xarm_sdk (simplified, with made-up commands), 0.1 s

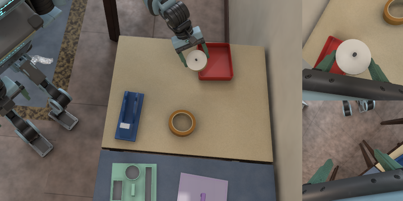R 348 -112 236, 0 0 -100, 0 100 0, 110. L 657 487 110, 55 -1 -84, -56 -75 -36, 79. Base. Camera 937 -154 1159, -26 34 -90, 78 63 1
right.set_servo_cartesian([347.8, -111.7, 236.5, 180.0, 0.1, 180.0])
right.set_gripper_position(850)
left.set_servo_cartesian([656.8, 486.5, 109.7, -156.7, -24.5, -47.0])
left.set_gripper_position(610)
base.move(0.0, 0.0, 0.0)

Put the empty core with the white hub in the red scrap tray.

left.set_servo_cartesian([664.0, 508.8, 104.5, -161.7, -30.0, -38.2])
left.set_gripper_position(572)
base.move(-0.1, 0.0, 0.0)
